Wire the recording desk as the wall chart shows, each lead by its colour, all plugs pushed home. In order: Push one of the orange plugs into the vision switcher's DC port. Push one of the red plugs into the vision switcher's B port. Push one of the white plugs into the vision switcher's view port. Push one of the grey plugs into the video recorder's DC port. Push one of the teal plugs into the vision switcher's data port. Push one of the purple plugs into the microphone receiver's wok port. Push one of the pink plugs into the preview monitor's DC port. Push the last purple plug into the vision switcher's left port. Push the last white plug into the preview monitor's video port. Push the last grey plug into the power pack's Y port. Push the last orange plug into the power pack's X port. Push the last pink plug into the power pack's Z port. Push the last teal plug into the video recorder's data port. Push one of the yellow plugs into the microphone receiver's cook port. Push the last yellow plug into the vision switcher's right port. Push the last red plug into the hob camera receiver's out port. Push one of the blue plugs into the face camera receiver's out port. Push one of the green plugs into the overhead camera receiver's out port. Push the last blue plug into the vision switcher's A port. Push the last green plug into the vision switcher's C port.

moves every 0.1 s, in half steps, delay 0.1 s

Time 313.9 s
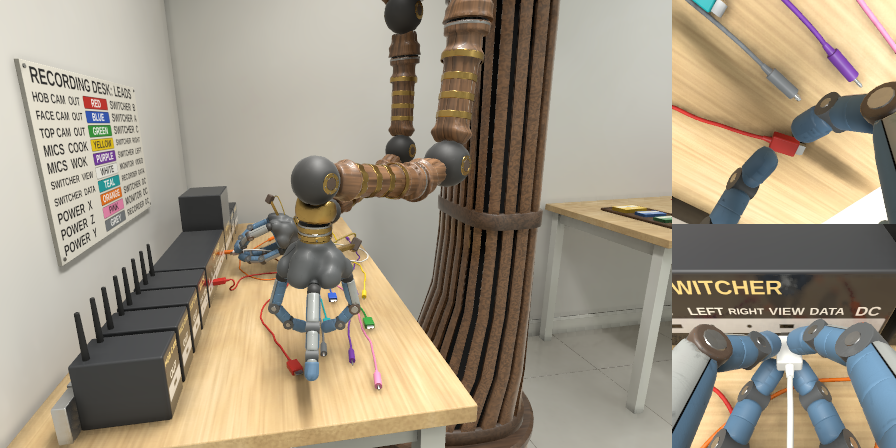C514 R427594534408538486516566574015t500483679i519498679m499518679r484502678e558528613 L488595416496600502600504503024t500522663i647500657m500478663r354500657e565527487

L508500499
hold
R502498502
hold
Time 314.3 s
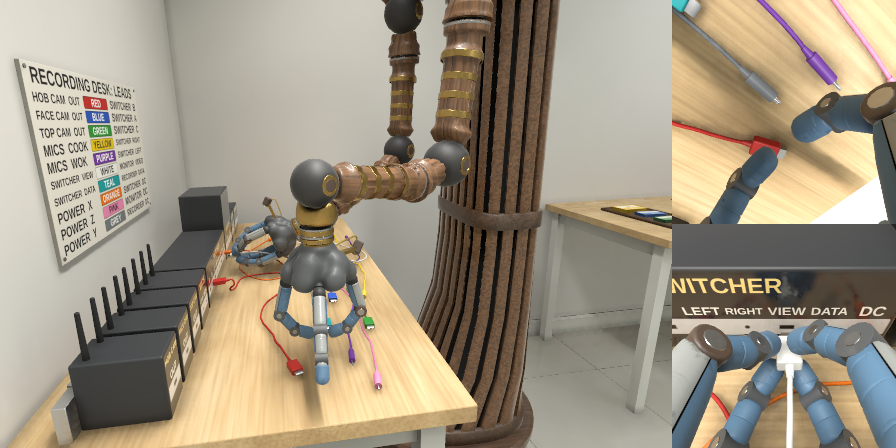C514 R426595533408538486516566574015t500483679i519498679m499518679r484502678e557528612 L491596414500600500600500505024t500522663i647500657m500478663r354500657e565527487

hold
R500498502 L499498504
hold
L501498504
hold
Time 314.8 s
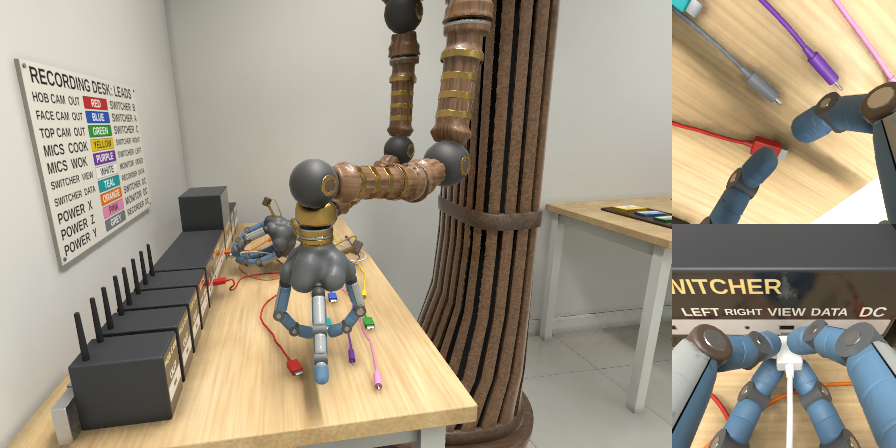C514 R425595533408538486516566574015t500483679i519498679m499518679r484502678e557528612 L490597414500600500600500505024t500522663i647500657m500478663r354500657e565527487

R502498502
hold
R498500502
R492504499500502502500
R486508498499504504500i493502496m501493496
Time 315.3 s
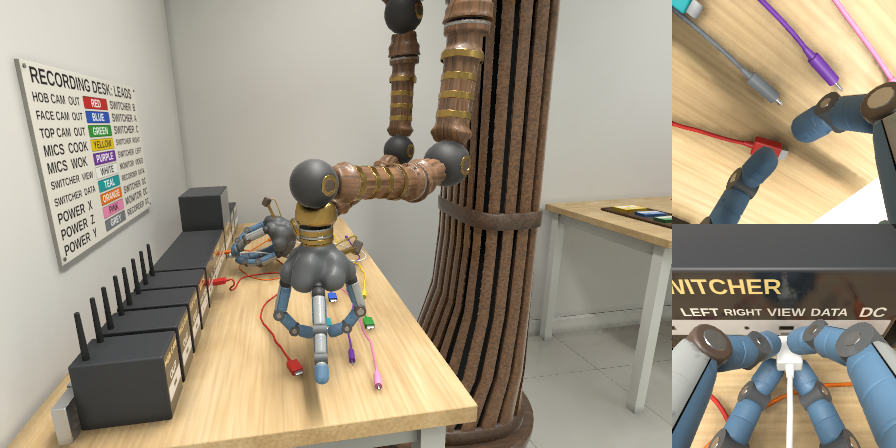C514 R424596533408537487516566573015t500483679i519498679m499518679r484502678e556528611 L490597414500600500600500504024t500522663i647500657m500478663r354500657e565527487

R486508496r506499497
R490506499498502502500t500505498i493502497
Rt500503498m502494497r504499498
Rt500501499r502500499
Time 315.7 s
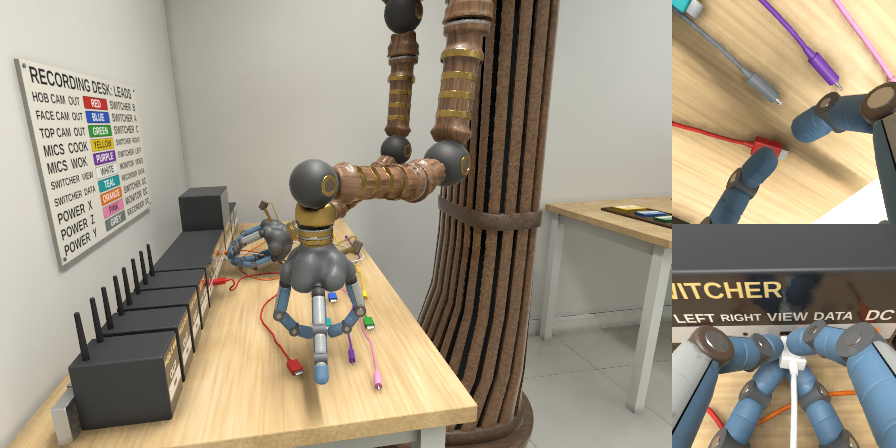C514 R422597533407535488516567572012t500486678i519498679m498517678r487501677e554528608 L490597414500600500600500504024t500522663i647500657m500478663r354500657e565527487

Rm504495497
hold
R506498501t500501500m504496498r501500500 L498490502501504504500t500505500m500495500
R512496502r501501500 L494476499504510511500
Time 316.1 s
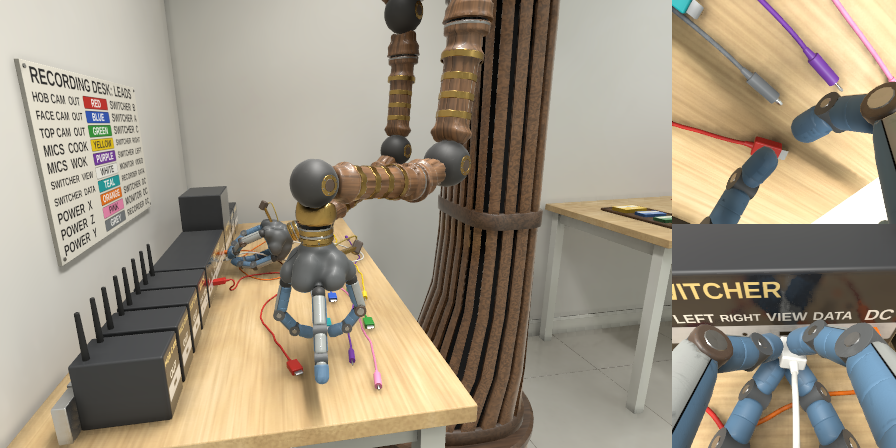C514 R422597533407536488516567572012t500485678i519498679m498517678r487501677e554528609 L490596414499600500600501503026t500523663i647500657m500478663r354500657e566527487

R518494505 L494462501508514515500
R523490506m504495498 L490452502509520522500t500501500
R529480506i493501496 L485448504510524526500
R537470508 L484448510510524528500
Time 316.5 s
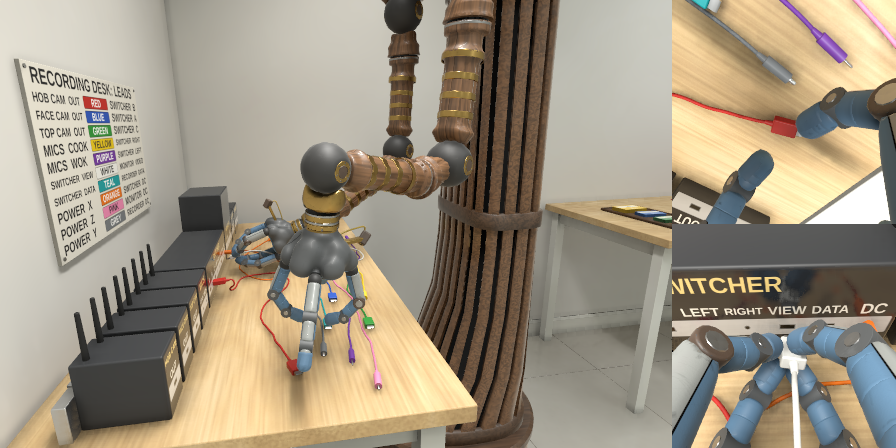C514 R426596533407536488516567572012t500485678i519498679m498517679r487502677e556528611 L487588415487599506599514492033t500527663i647500657m500474663r354500657e567527487

R542466506496500501500m504495497 L482452513510522528500
R544470506486502502500 L481456519512522526500
R544476506473502502500t500502499i492502496m505494497r502500499 L478460525512524526500
R542480504465500501500i491502496r503500499 L473464530512524526500
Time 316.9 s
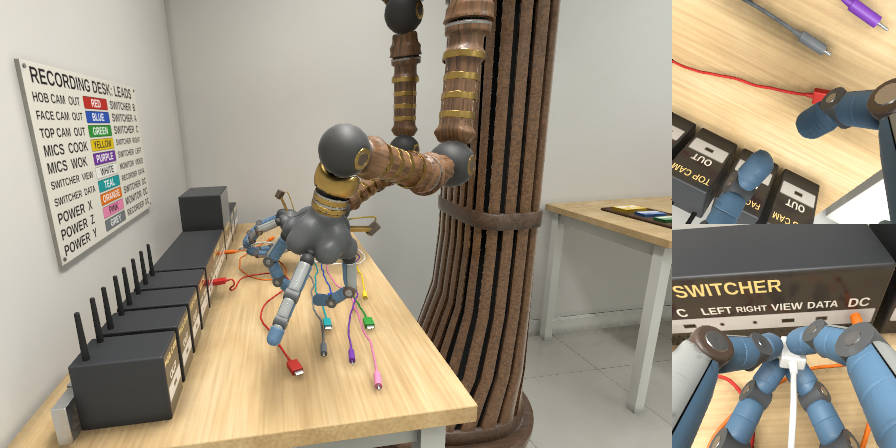C514 R435589534407534486517572567012t500485678i519498678m499517678r487502677e562528618 L482578418470594518591534477033t500527663i647500657m500474663r354500657e568527486

R540482506464498501500m505493497 L472468536514522526500
R538482506462498500500 L472472540514522526500
R539482508462498498500m504494497 L471476544516522527500
R539480508462498498500 L469478548518522527500
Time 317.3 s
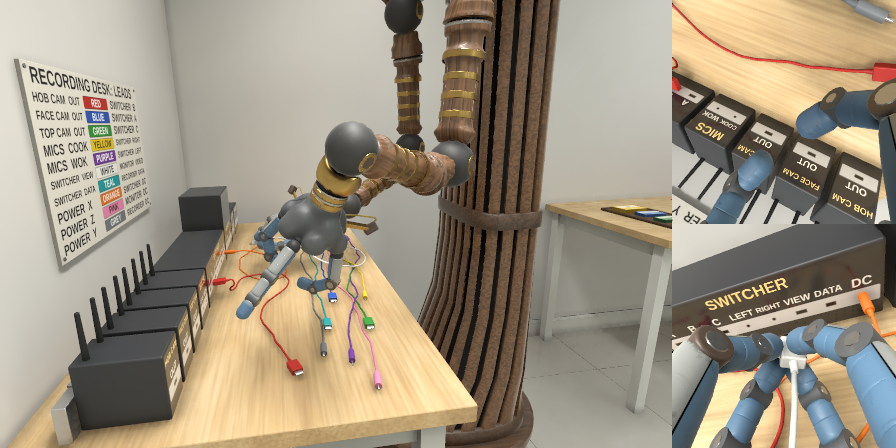C514 R443585534408530476517588544012t500485678i519498679m499516678r487501678e569527626 L475571427457584533577553466033t500527663i647500657m500474663r354500657e568527486

R537480508462498496500 L468480552519520525500
R537480508462496494500 L467480556520520525500
R539478510464496495500 L469480558522520526500
R539476510465494493500 L471482560522518526500
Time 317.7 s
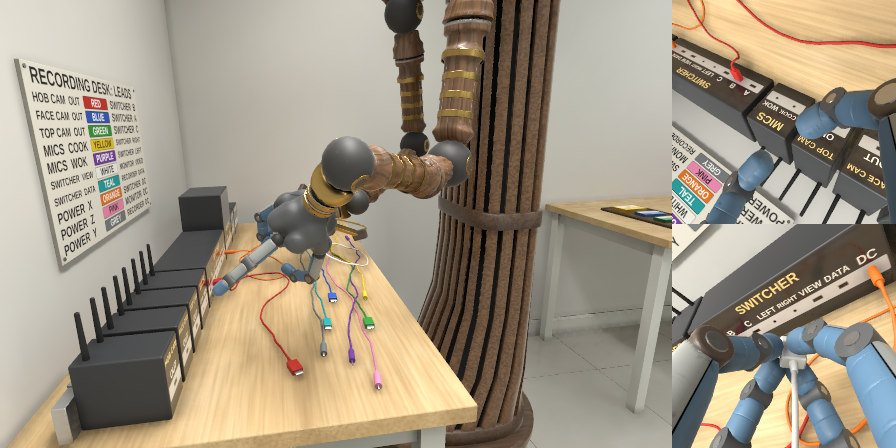C514 R453580536410525465521597515012t500485678i519498679m499516678r487502678e577525637 L467566440448566554558574465033t500527663i647500657m500474663r354500657e566527485

R539476510463494492500 L472484563523518524500
R539476510463494490500i491503495r502501499 L474486565523518522500
R537474510465492489500 L476488567525518522500
R537474510465492489500 L480490568527516522500
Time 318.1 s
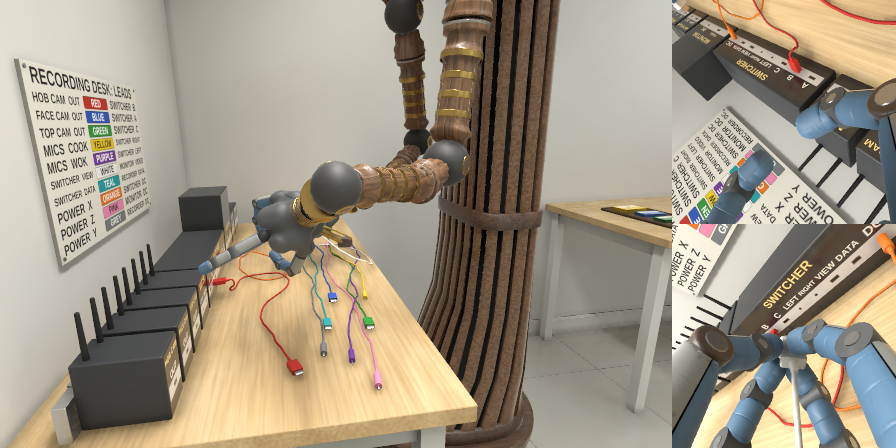C514 R461575537413521455528595490012t500485678i519498679m499517678r487502678e581522646 L460562455447546571539588472033t500527663i647500657m500474663r354500657e564527485

R537474512466492487500 L483492570527516520500
R537472512466492485500 L485494575528518518500
R537472512468492483500 L490498577528520516500
R537474510468490483500r501500499 L496504582528520516500
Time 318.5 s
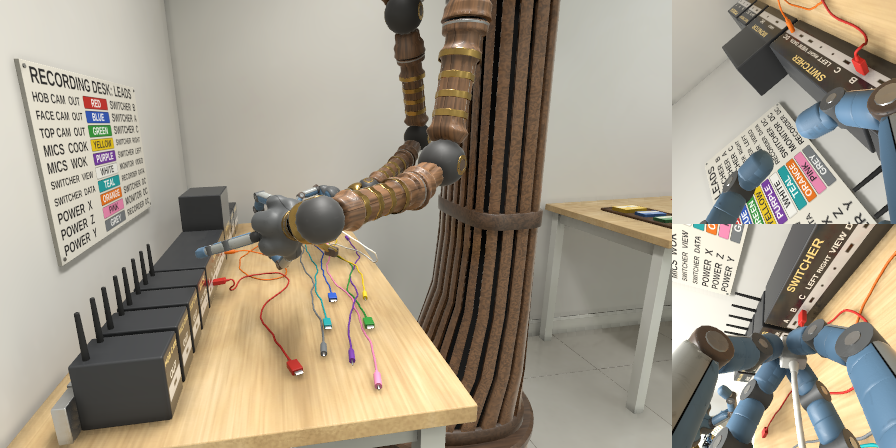C514 R468570539418519446539587471012t500485678i519498678m499517679r487502678e582519654 L457560469452526584525596485033t500527663i647500657m500474663r354500657e562527485

R520480501474492486500 L503510587526520514500
R496490487485494492500 L512518593525522512500
R486496484492496497500t501501499 L525528593521524509500
Ri492503496m504495497 L533534592517526507500
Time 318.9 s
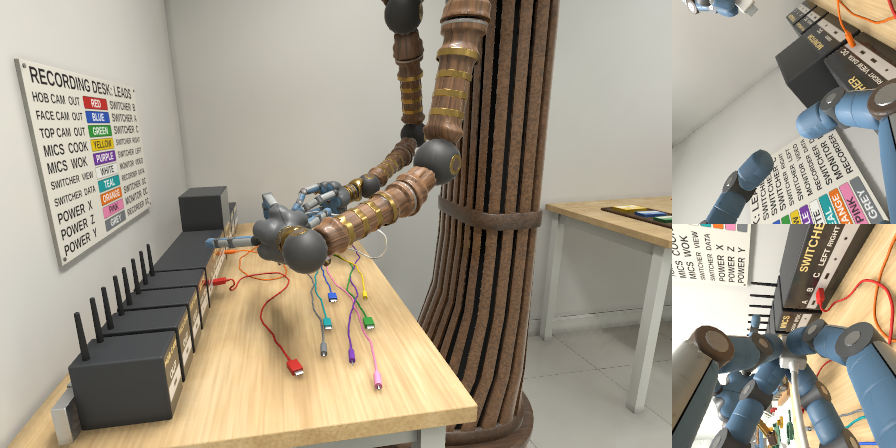C514 R470566537423517439549578460012t500485678i519498678m499517678r487502677e579517661 L460564491467502594513599502033t500527663i647500657m500474663r354500657e559526486

Rt501500500i493503497m503496498r499500500 L539534589514526504500
L540530587510524501500
R502498500 L530520585506518501500
Rr503498499 L510506582
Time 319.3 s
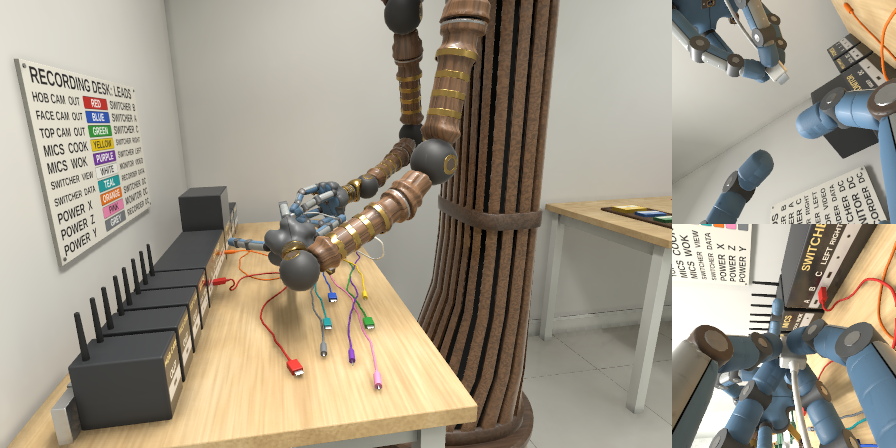C514 R470566537423517439549578460013t500485678i519498679m499517679r486502677e578517661 L467570508482494598512599509033t500527663i647500657m500474663r354500657e558526488

L496498568500502500500
Rr502498499 L495496550
Rr501499500 L496496530
hold
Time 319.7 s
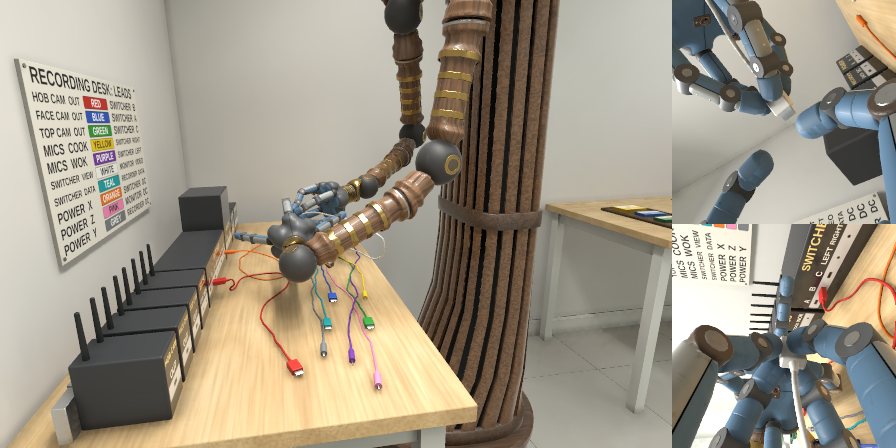C514 R470566537423517439549578460013t500485678i519498679m499517678r487501677e578517661 L467570522485493599512599509033t500527663i647500657m500474663r354500657e561527490

L500498500
Rr501500499
hold
hold
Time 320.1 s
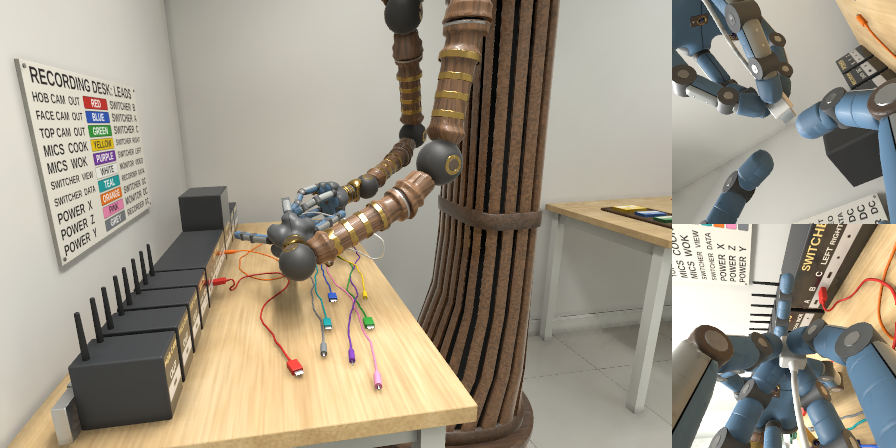C514 R470566537423517439549578460013t500485678i519498679m499517678r487501677e578517661 L466570523484493599512599509033t500527663i647500657m500474663r354500657e562527491

hold
L504498499
R504500501
hold
Rr502500499
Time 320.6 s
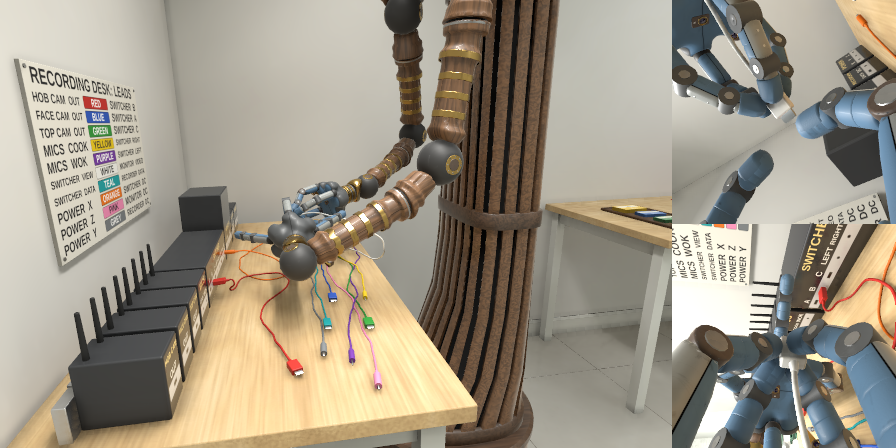C514 R470566537423517439549578460013t500485678i519498679m499517678r487501677e578517661 L467570522484493599512599509033t500527663i647500657m500474663r354500657e562527491

hold
L502500502
L500498512498500502500
Rr502501499 L498496524496500501500
L497496534494502501500
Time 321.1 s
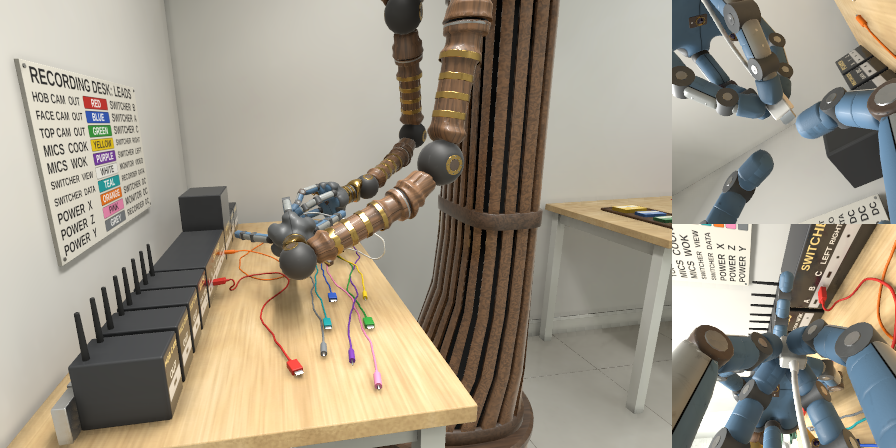C514 R470566537423517439549578460013t500485678i519498679m499517679r487501677e578517661 L466569525484495599512599507033t500527663i647500657m500474663r354500657e564527491

L496496540491502503500
L497498534
L498498524
L499500520
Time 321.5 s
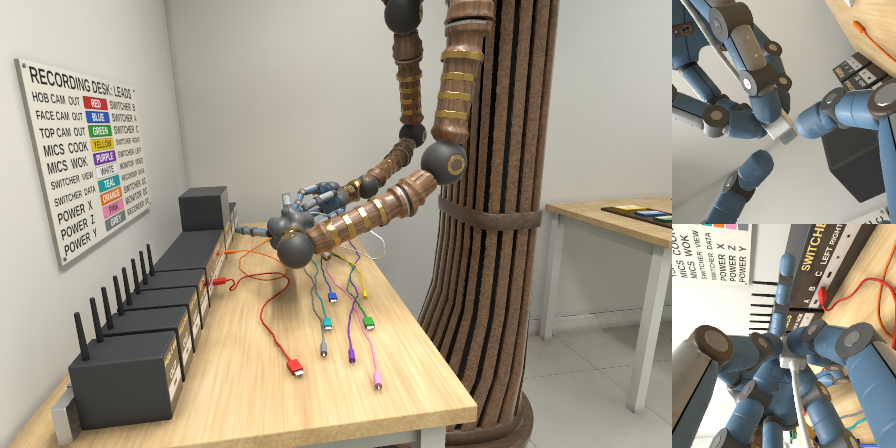C514 R470566537423517439549578460013t500485678i519498679m499517679r487502677e578517661 L465569532485498599511599503033t500527663i647500657m500474663r354500657e565527492

L499500520
L500498512
hold
hold
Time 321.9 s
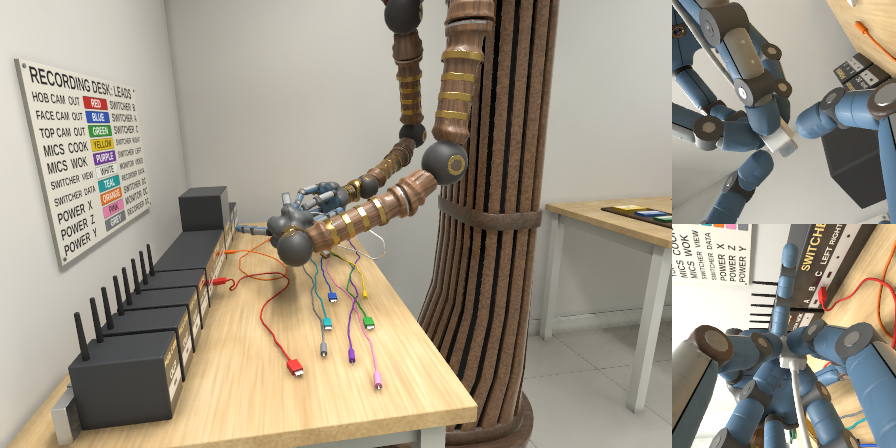C514 R470566537423517439549578460013t500485678i519498679m499517679r487502677e578517661 L465569535485498599511599503033t500527663i647500657m500474663r354500657e566527493

Rr502500499 Lt500497500m500502500
Lt500495500m500505500
Lt500495500
Lt500495500m500505500
Lt500495500m500505500
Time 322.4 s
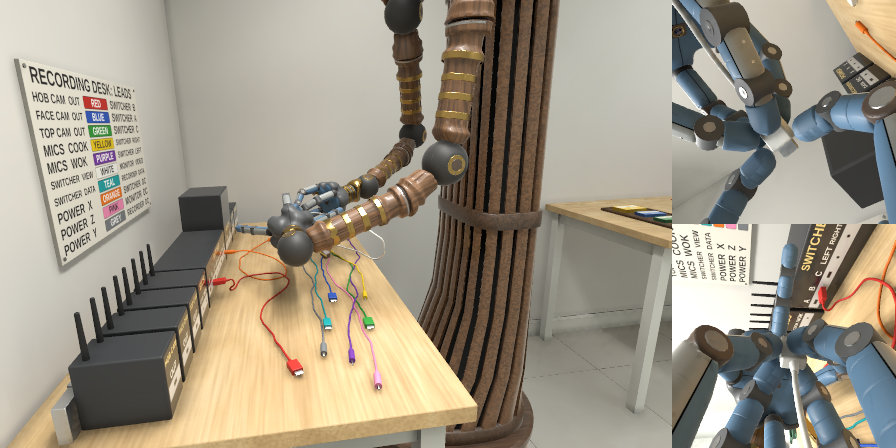C514 R470566537423517439549578460013t500485678i519498679m499517679r487502677e578517661 L465569535485498599511599503025t500522663i647500657m500477663r354500657e566527493

Lt500495500m500505500
Rt500502499i494502498m501495498r502498499 Lt500499500m500505500
Lt500499499i499500501m500502498r501500501
Ri494502497 Lt500496497i496500504m500506495r505500504
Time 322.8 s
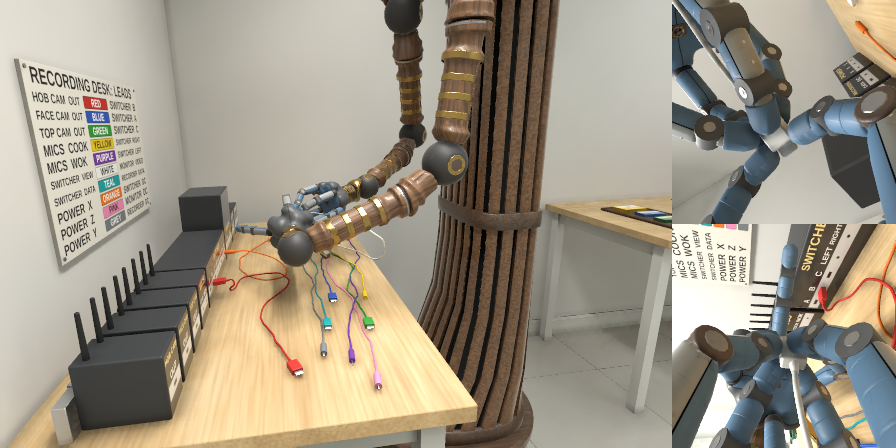C514 R470566537423517439549578460012t500485678i519498679m498517679r487501677e578517661 L465569535485498599511599503018t500519664i646500657m500481664r354500657e566527493

Lt500493495i493500506m500509493r508500506
Rt500502499 Li492500507m500509493r508500506
Lt500494496i490500508m500510493r508500506
Li492500506r508500506
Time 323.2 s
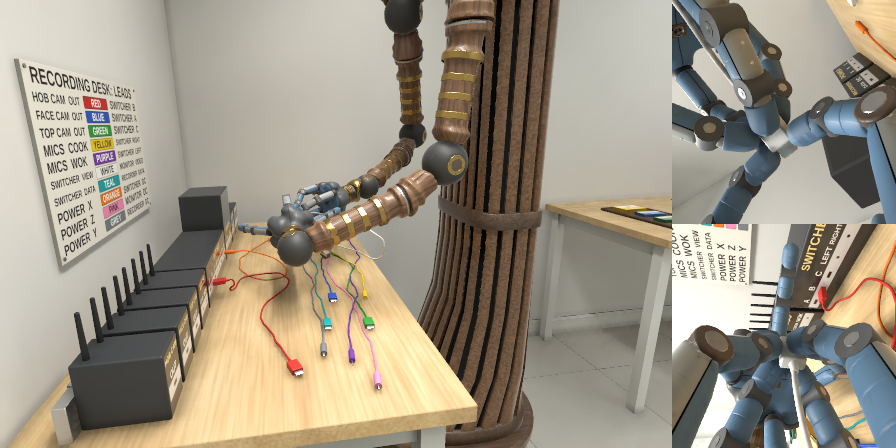C514 R470566537423517439549578460012t500485678i519498679m498516679r487500677e578517661 L465569535485498599511599503016t500517662i639500664m500482662r361500663e566527493

Lr508500505
Li496500503r508500505
Li497500502r508500505
Lr508500504
